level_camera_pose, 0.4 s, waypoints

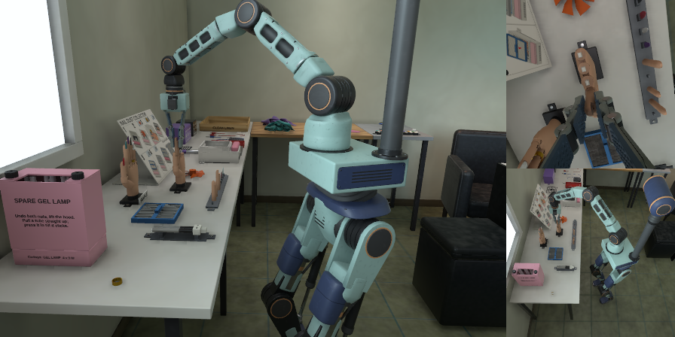R -287 277 1348, 0 100 0, 100 0 -3, 15. Base. Camera 1255, 0 27 96, 100 -1 0
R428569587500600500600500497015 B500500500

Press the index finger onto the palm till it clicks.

R428569587501600500600499497038
